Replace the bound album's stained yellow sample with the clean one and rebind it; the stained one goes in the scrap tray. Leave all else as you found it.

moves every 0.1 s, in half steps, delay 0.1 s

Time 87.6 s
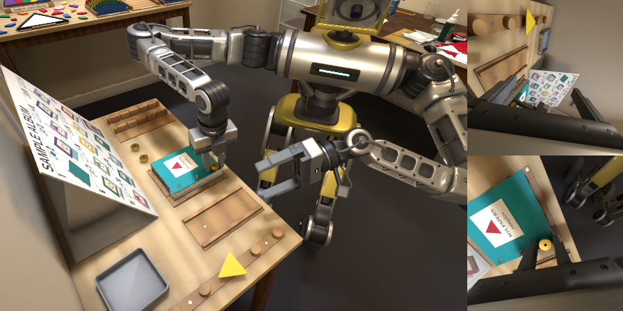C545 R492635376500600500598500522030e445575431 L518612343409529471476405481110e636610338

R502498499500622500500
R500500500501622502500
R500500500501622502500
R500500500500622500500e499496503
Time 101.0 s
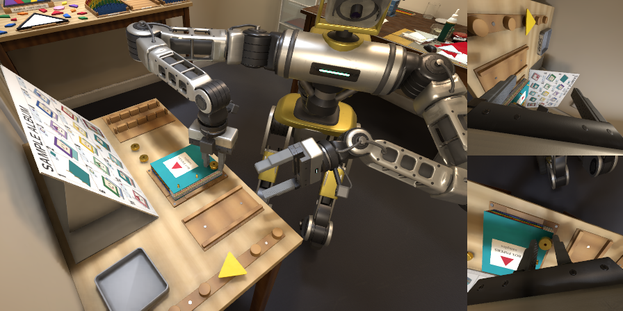C545 R492635376500600500584500446031e445574430 L518612343409529471476405481110e636610338

R500500500500622500500
R500500500500622500500e499496503
R500500500500622500500
R500500500500622500500
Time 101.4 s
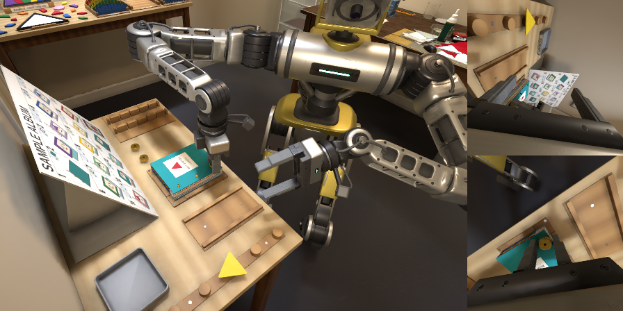C545 R492635376500600500511500401031e445574431 L518612343409529471476405481110e636610338

R500500500500622500500
R500500500500596500500e503494497
R500500500500548500500
hold
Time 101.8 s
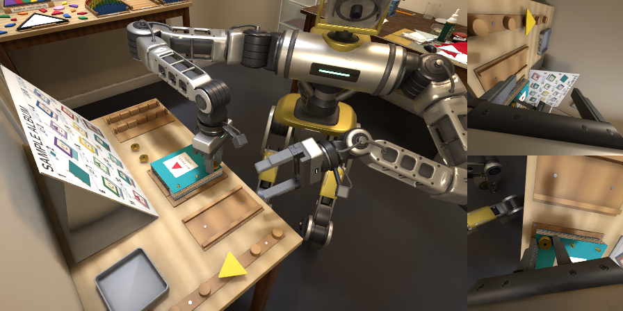C545 R492635376500600500448500415031e445574431 L518612343409529471476405481110e636610338

hold
hold
R500500500500500500469
hold
hold
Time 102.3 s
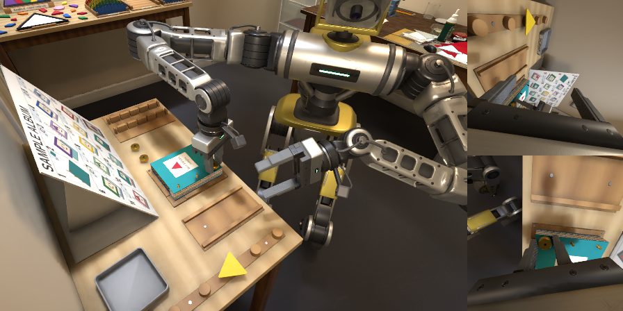C545 R492635376500600500447500415023e445574431 L518612343409529471476405481110e636610338

hold
R500500500500472500500
R500500500500424500500
R500500500500392500500
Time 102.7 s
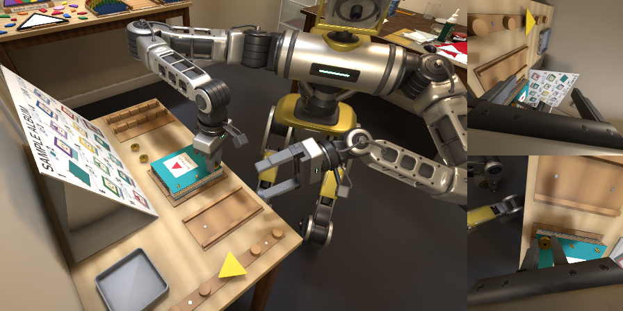C545 R492635376500600500470500405023e445574431 L518612343409529471476405481110e636610338

R500500500500380500500
R500500500500378500500e501500497
R500500500500378500500
R500500500500378500500
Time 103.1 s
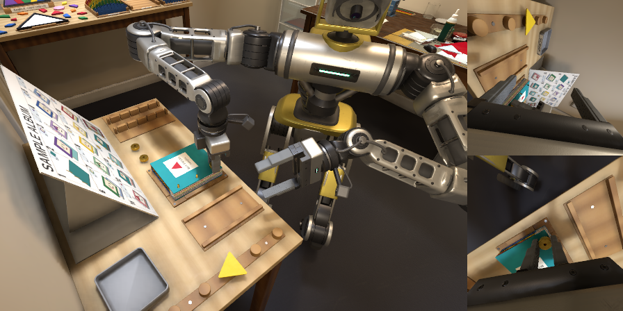C545 R492635376500600500555500416023e445574431 L518612343409529471476405481110e636610338

R500500500500378500500e501498497
R500500500500378500500
R500500500500378500500
R500500500500378500500
